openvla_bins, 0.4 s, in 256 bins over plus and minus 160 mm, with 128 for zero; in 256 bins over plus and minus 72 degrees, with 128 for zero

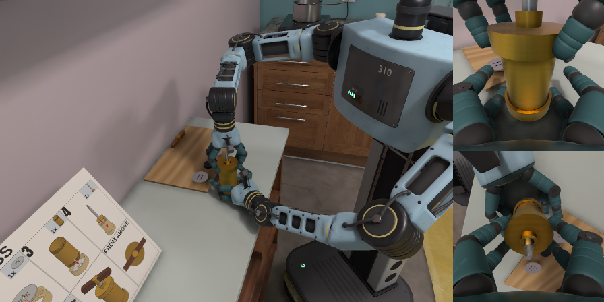R 2 39 940, 6 80 60, -98 16 -12, 49, tips 20 -32 130, 19 34 131, -19 33 131, -19 -33 131. L 6 94 983, -50 -34 80, 85 -35 39, 95, tips 19 55 131, 19 -56 131, -19 -38 134, -19 38 133. Base. Camera 694, -6 -80 -60

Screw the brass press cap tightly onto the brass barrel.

128 128 128 134 199 181 78 128 128 128 128 128 128 128 128 128 128 128 128 128 128 128 128 128 128 218 128 128 128 128 128 128 128 128 128 128 128 128 128 128 128
